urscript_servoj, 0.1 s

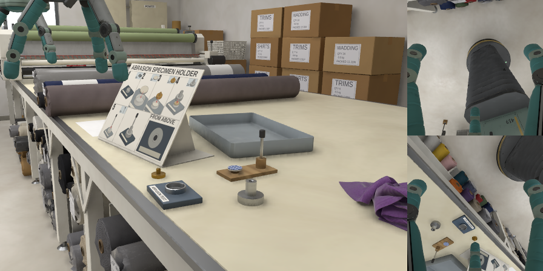R joints 157 69 -121 109 -119 149 70, 326 -408 306, 0 0 -100, 0 100 0, 142, tips 0 -82 147, 71 41 147, -71 41 147. L joints 128 0 -98 71 -91 117 -58, 449 -68 310, 0 0 -100, 0 -100 0, 142, tips 0 82 147, 71 -41 147, -71 -41 147. Torso joints 260. Base. Camera 4 -858 339, 78 58 -23, 60 -80 1
servoj([2.7356, 1.2078, -2.1149, 1.9066, -2.0787, 2.5961, 1.2137]) # right
rq_move(0) # right
set_thumb([0.000, -0.082, 0.147]) # right
set_index([0.071, 0.041, 0.147]) # right
set_middle([-0.071, 0.041, 0.147]) # right
servoj([2.2306, -0.0068, -1.7103, 1.2449, -1.5867, 2.0394, -1.0187]) # left
rq_move(0) # left
set_thumb([0.000, 0.082, 0.147]) # left
set_index([0.071, -0.041, 0.147]) # left
set_middle([-0.071, -0.041, 0.147]) # left
set_torso([0.260])
set_base([0.000, 0.000, 0.0000])

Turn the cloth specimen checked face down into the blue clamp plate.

servoj([2.7390, 1.2092, -2.1167, 1.9081, -2.0802, 2.5987, 1.2117]) # right
servoj([2.2318, -0.0070, -1.7091, 1.2470, -1.5863, 2.0392, -1.0161]) # left
set_base([0.051, -0.006, -0.1136])
